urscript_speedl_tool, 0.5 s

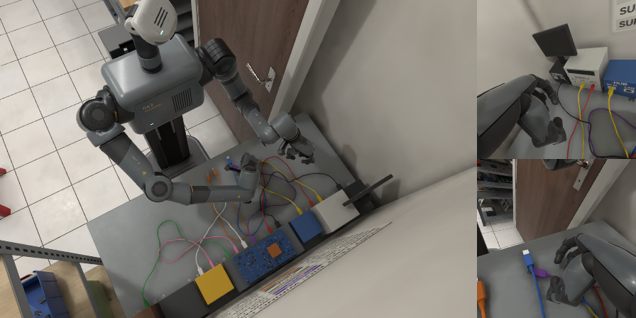R 109 1314 465, -24 97 5, 44 6 89, 13, tips 17 26 108, 26 67 109, 6 44 75, -13 40 67. L 317 1134 435, -5 99 -13, -99 -3 12, 13, tips 17 -26 108, 26 -66 109, 6 -44 75, -13 -40 67. Base. Camera 1342, 7 93 36, 100 -7 0

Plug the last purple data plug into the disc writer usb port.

speedl(in_tool([0.018, -0.001, 0.060, 0.00, 0.00, 0.00]), a=5) # right
rq_move(221) # right
set_thumb([0.000, 0.000, 0.000]) # right
set_index([0.000, 0.000, 0.000]) # right
set_middle([0.000, 0.000, 0.000]) # right
set_ring([0.000, 0.000, 0.000]) # right
speedl(in_tool([0.000, 0.000, 0.000, 0.00, 0.00, 0.00]), a=5) # left
rq_move(222) # left
set_thumb([0.000, 0.000, 0.000]) # left
set_index([0.000, 0.000, 0.000]) # left
set_middle([0.000, 0.000, 0.000]) # left
set_ring([0.000, 0.000, 0.000]) # left
set_base([0.000, 0.000, 0.000])
